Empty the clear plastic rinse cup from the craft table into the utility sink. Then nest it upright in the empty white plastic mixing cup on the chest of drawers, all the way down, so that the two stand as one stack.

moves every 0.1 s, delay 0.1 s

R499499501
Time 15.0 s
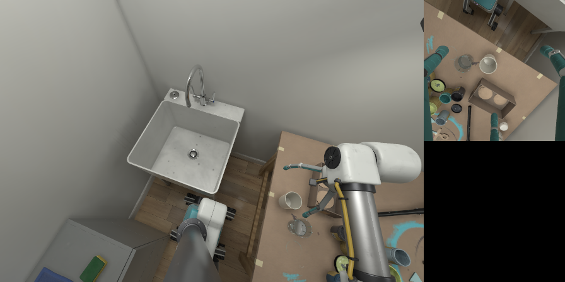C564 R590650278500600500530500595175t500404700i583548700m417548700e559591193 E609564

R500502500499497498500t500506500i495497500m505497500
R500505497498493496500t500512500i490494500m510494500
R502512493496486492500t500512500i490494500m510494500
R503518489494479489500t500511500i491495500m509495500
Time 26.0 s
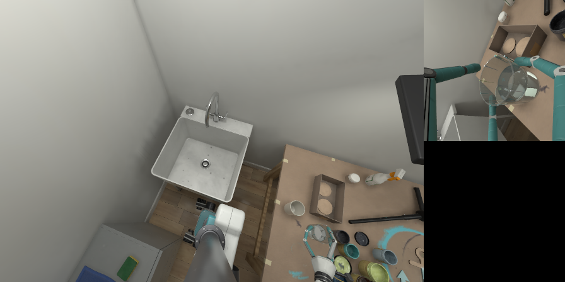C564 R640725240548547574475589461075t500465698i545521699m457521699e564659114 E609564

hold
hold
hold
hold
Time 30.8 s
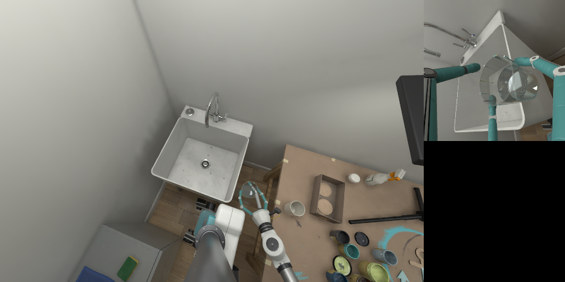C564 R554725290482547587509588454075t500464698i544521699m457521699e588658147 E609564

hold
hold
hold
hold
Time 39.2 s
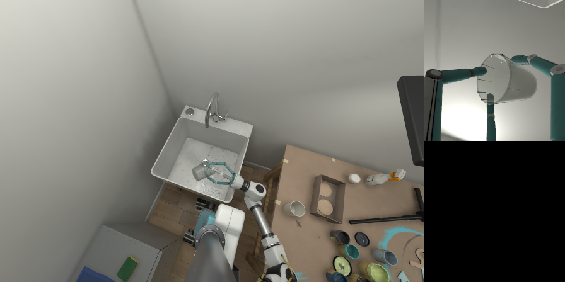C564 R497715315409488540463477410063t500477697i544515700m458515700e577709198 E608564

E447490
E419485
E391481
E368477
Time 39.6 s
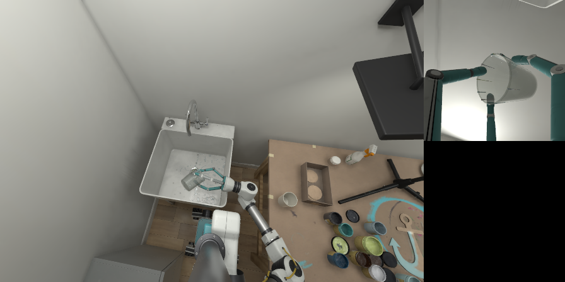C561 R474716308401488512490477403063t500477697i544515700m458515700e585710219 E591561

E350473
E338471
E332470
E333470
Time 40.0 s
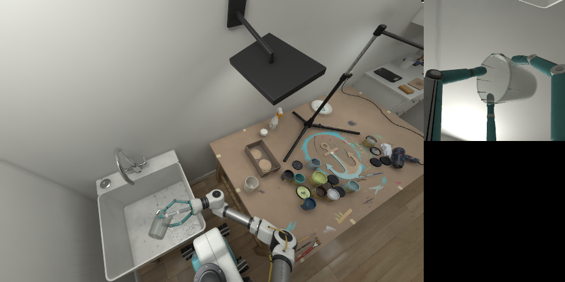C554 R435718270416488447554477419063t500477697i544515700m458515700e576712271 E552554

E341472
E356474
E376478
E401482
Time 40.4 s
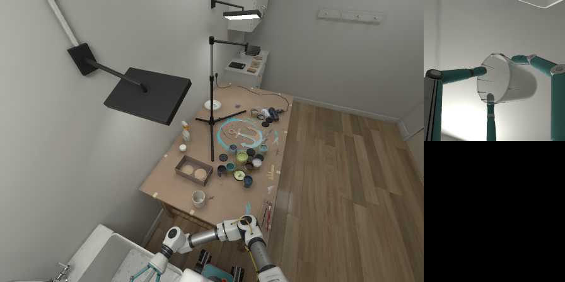C547 R426720217465488407592478469063t500477697i544515700m458515700e538714304 E514548

E431488
E461493
hold
hold
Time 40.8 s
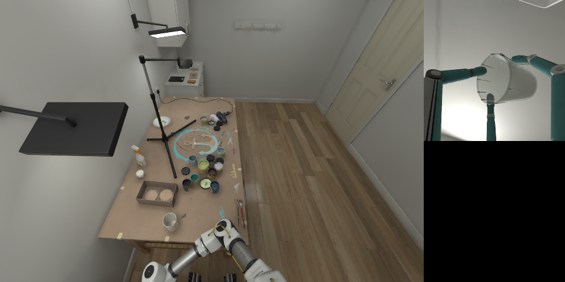C545 R432721198489488401597478491063t500477697i544515700m458515700e520715309 E500545

hold
hold
hold
hold
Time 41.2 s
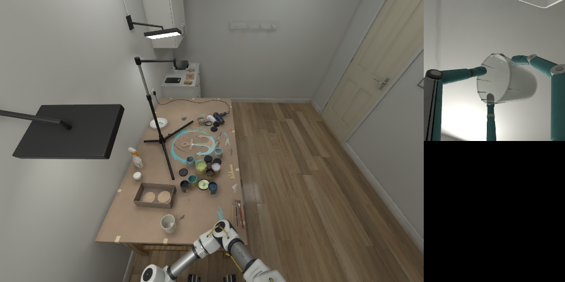C545 R432721198489488401597477492063t500477697i544515700m458515700e519715309 E500545

hold
hold
hold
hold
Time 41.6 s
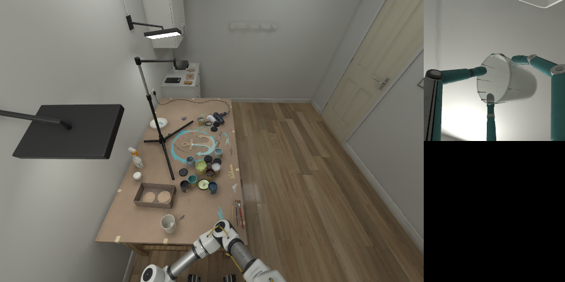C545 R432721198489488401597477492063t500477697i544515700m458515700e519715309 E500545

hold
hold
hold
hold
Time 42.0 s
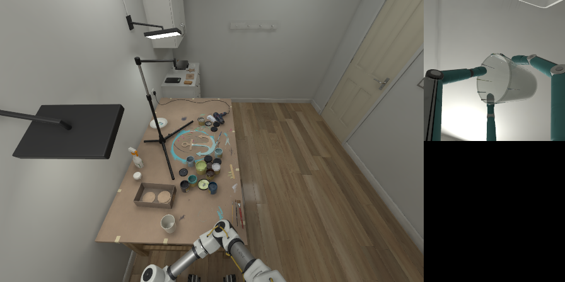C545 R432721198489488401597477492063t500477697i544515700m458515700e519715309 E500545

hold
hold
hold
hold
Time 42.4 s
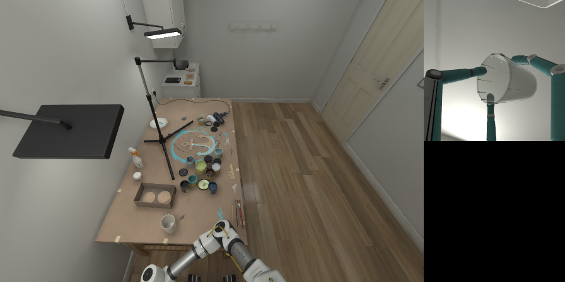C545 R432721198489488401597477492063t500477697i544515700m458515700e519715309 E500545

hold
hold
hold
hold
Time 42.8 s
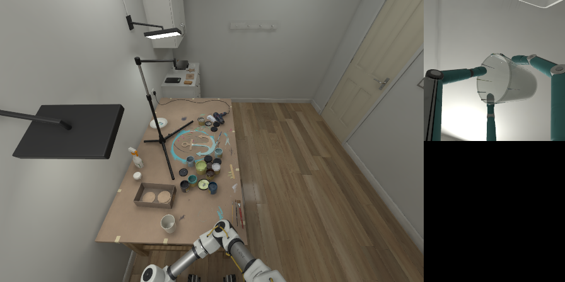C545 R432721198489488401597477492063t500477697i544515700m458515700e519715309 E500545

hold
hold
hold
hold
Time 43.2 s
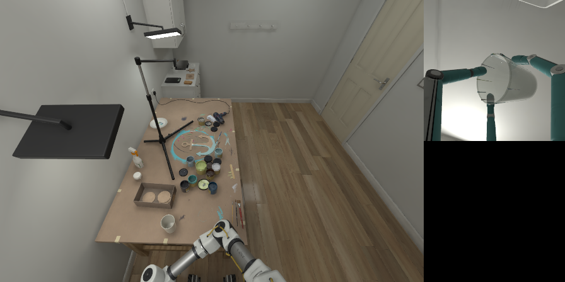C545 R432721198489488401597477492063t500477697i544515700m458515700e519715309 E500545

hold
hold
hold
hold
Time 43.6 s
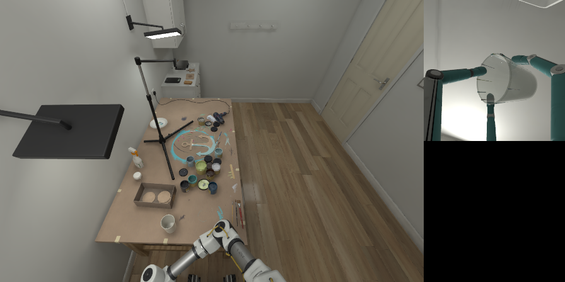C545 R432721198489488401597477492063t500477697i544515700m458515700e519715309 E500545

hold
hold
hold
hold
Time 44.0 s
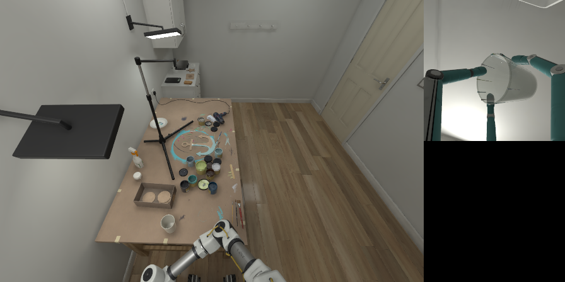C545 R432721198489488401597477492063t500477697i544515700m458515700e519715309 E500545

hold
hold
hold
hold
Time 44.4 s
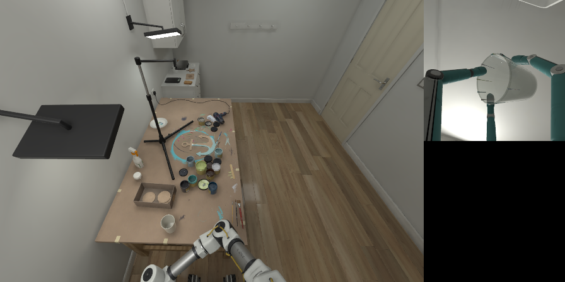C545 R432721198489488401597477492063t500477697i544515700m458515700e519715309 E500545

hold
hold
hold
hold
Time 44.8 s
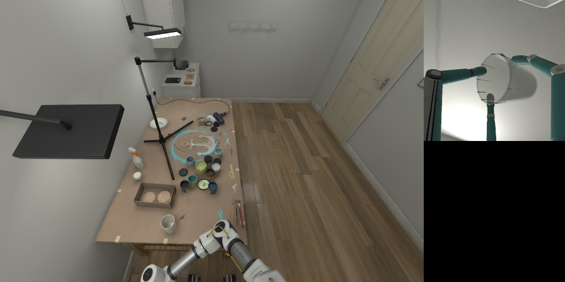C545 R432721198489488401597477492063t500477697i544515700m458515700e519715309 E500545

hold
hold
hold
hold
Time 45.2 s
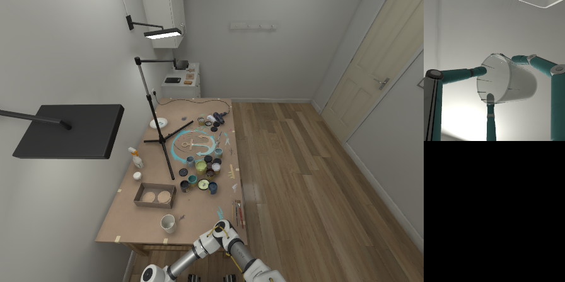C545 R432721198489488401597477492063t500477697i544515700m458515700e519715309 E500545

hold
hold
hold
hold
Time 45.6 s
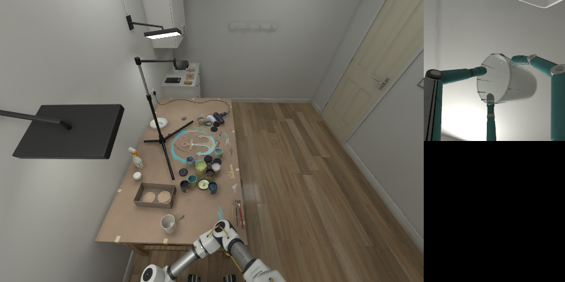C545 R432721198489488401597477492063t500477697i544515700m458515700e519715309 E500545

hold
hold
hold
hold
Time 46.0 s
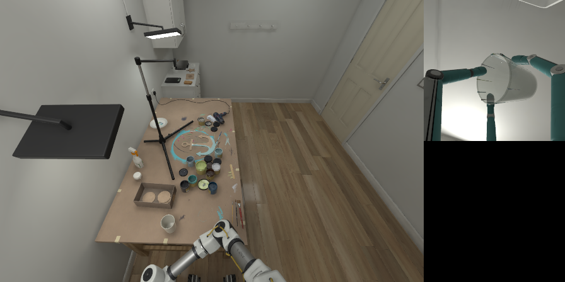C545 R432721198489488401597477492063t500477697i544515700m458515700e519715309 E500545

hold
hold
hold
hold
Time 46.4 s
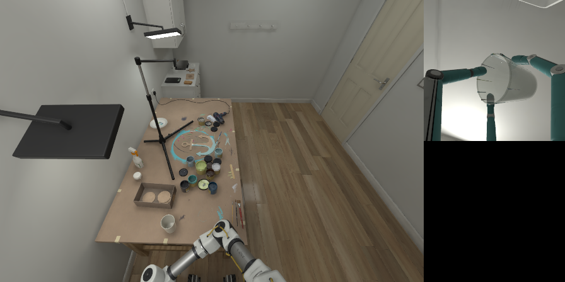C545 R432721198489488401597477492063t500477697i544515700m458515700e519715309 E500545

hold
hold
hold
hold
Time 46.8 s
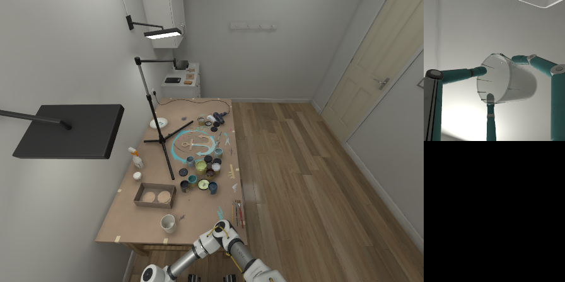C545 R432721198489488401597477492063t500477697i544515700m458515700e519715309 E500545

hold
hold
hold
hold
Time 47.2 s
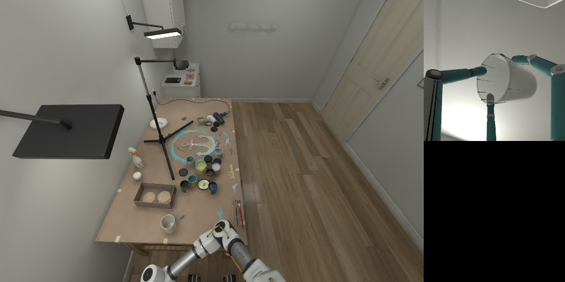C545 R432721198489488401597477492063t500477697i544515700m458515700e519715309 E500545

hold
hold
hold
hold
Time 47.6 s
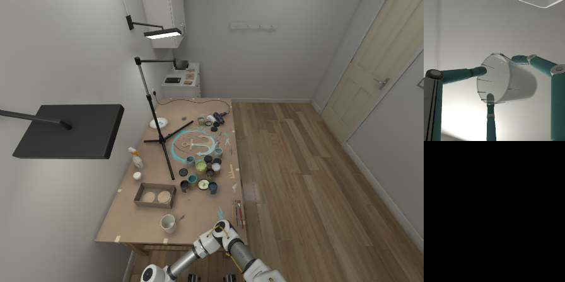C545 R432721198489488401597477492063t500477697i544515700m458515700e519715309 E500545

hold
hold
hold
hold
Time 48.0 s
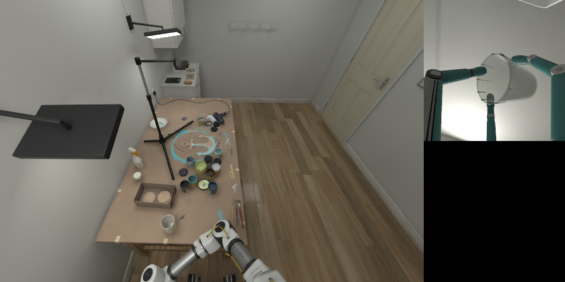C545 R432721198489488401597477492063t500477697i544515700m458515700e519715309 E500545

hold
hold
hold
hold
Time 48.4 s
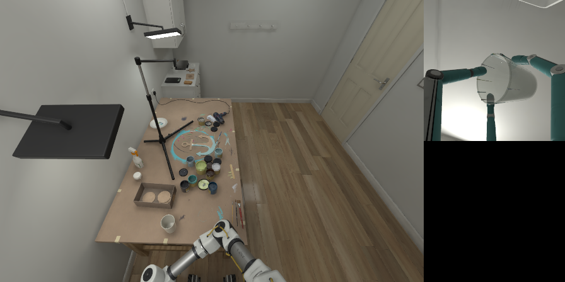C545 R432721198489488401597477492063t500477697i544515700m458515700e519715309 E500545

hold
hold
hold
hold
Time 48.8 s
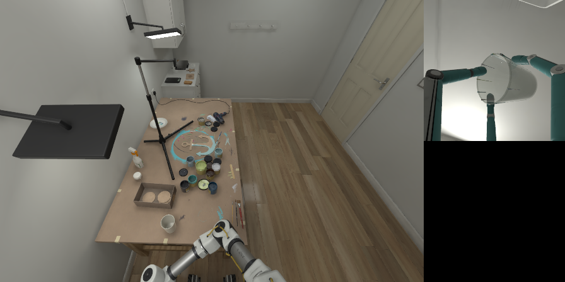C545 R432721198489488401597477492063t500477697i544515700m458515700e519715309 E500545

hold
hold
hold
hold
